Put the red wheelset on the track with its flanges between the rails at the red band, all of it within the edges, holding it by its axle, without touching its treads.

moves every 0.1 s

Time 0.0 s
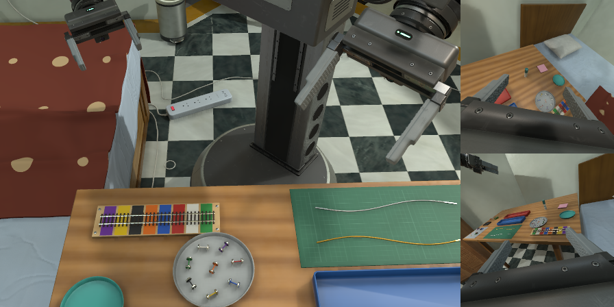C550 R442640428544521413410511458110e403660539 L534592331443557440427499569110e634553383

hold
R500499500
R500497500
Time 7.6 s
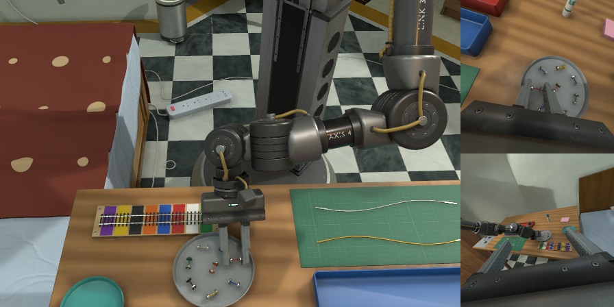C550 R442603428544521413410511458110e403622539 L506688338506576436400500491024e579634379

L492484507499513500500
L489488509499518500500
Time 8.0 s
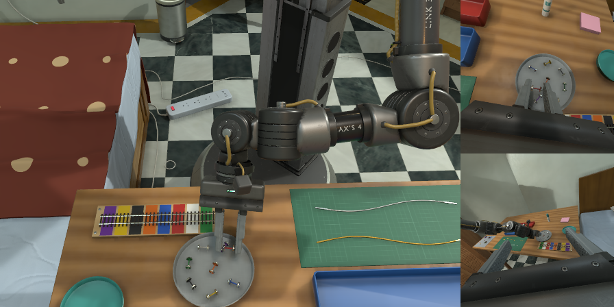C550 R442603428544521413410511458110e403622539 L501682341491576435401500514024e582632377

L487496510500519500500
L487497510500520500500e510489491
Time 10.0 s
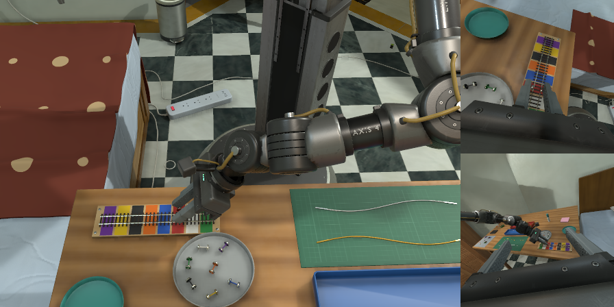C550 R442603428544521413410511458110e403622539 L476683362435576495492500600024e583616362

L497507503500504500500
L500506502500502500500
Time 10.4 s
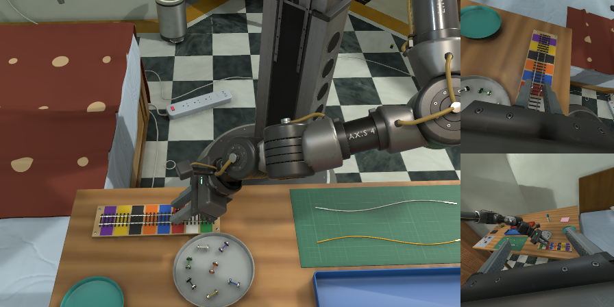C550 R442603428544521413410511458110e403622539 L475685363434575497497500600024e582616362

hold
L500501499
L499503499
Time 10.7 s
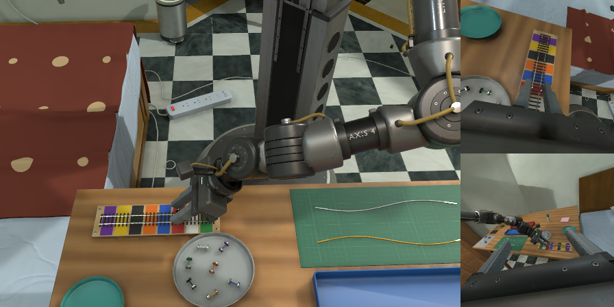C550 R442603428544521413410511458110e403622539 L476685362434575497496500600024e582616362

L499504500
L500504501
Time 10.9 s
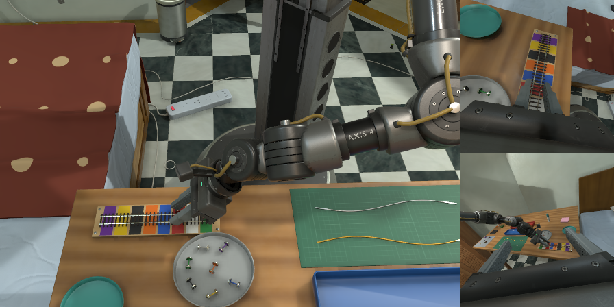C550 R442603428544521413410511458110e403622539 L475686362434575497496500600024e582617363

L501503500
L500502500
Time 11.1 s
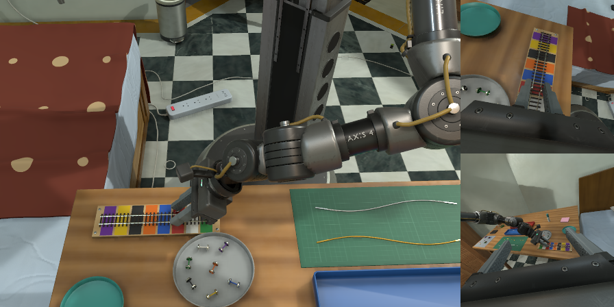C550 R442603428544521413410511458110e403622539 L475687362434575497496500600024e582617363

hold
L500501501
hold
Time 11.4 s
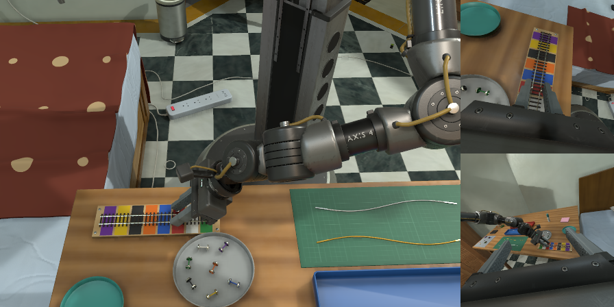C550 R442603428544521413410511458110e403622539 L475687363434575497496500600024e582617363

L500500501
hold
L500500501
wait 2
L500500501500500500512
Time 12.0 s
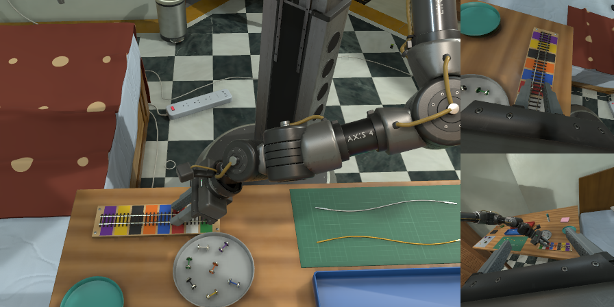C550 R442603428544521413410511458110e403622539 L475687363434575497496501600024e582617363

hold
hold
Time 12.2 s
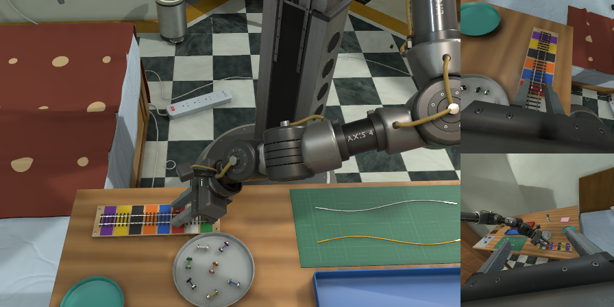C550 R442603428544521413410511458110e403622539 L475687363434575497496501600036e582617363

hold
hold
hold
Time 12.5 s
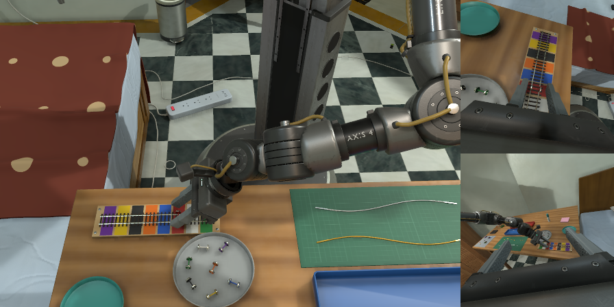C550 R442603428544521413410511458110e403622539 L475687363434575497496501600036e582617363

L500495499500500500511
L501487500
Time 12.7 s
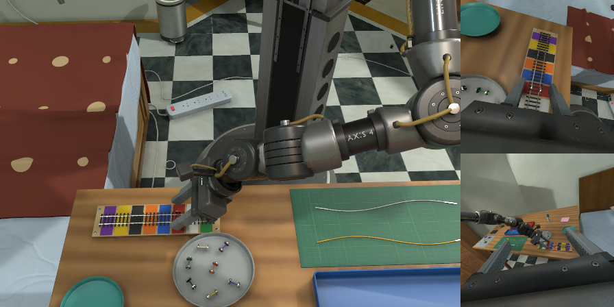C550 R442603428544521413410511458110e403622539 L475686363434575497496501600047e582617363

L505475500500500500511
L511463501
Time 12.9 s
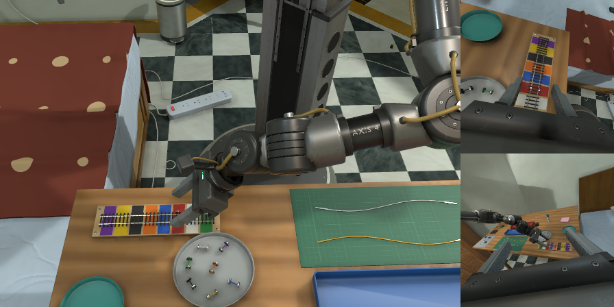C550 R442603428544521413410511458110e403622539 L477680363434575497496501600059e583615362

L518457501500500500511
L523458501
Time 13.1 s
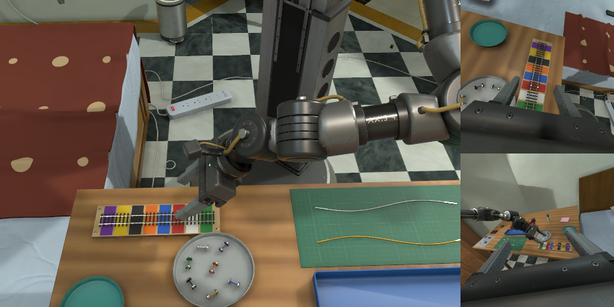C550 R442603428544521413410511458110e403622539 L479673363434575497496501600070e587610359

L523464501
L520471501
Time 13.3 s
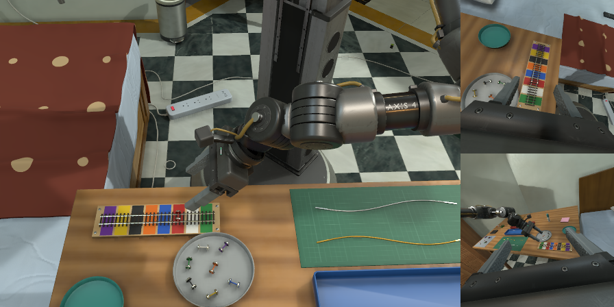C550 R442603428544521413410511458110e403622539 L484666363434575497496501600070e592606357

L514481501
hold
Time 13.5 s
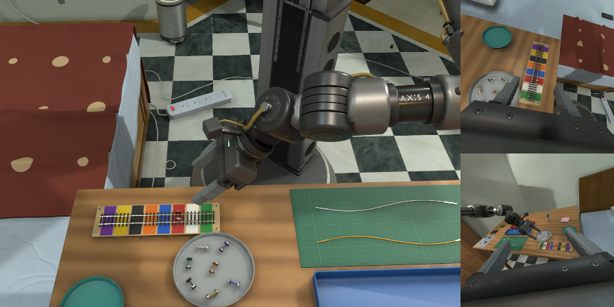C550 R442603428544521413410511458110e403622539 L488661363434575497496501600070e595603357

hold
hold
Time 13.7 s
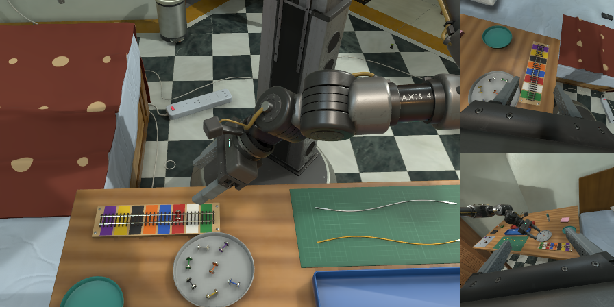C550 R442603428544521413410511458110e403622539 L488661363434575497496501600070e595602357

hold
hold
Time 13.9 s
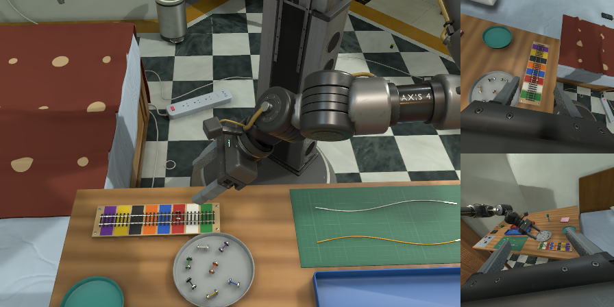C550 R442603428544521413410511458110e403622539 L488661363434575497496501600070e595602357

hold
hold
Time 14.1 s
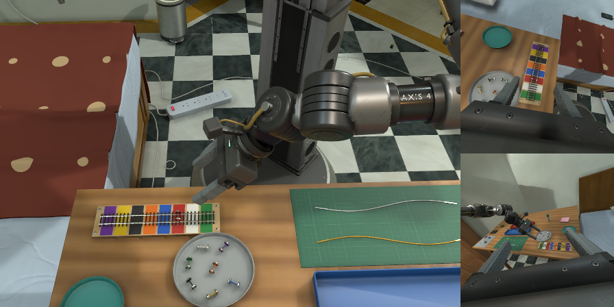C550 R442603428544521413410511458110e403622539 L488661363434575497496501600070e595602357

hold
hold
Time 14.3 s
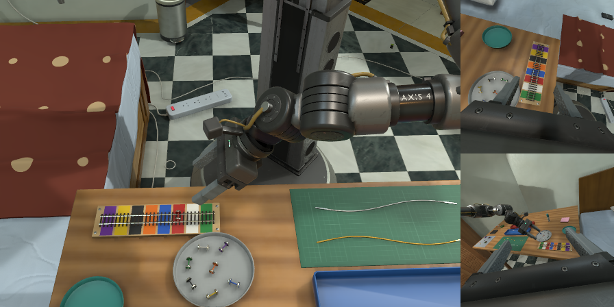C550 R442603428544521413410511458110e403622539 L488661363434575497496501600070e595602357

hold
hold
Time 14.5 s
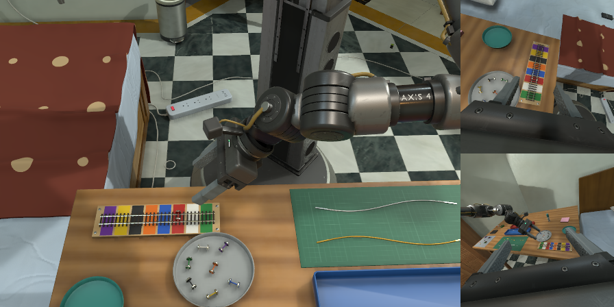C550 R442603428544521413410511458110e403622539 L488661363434575497496501600070e595602357

done
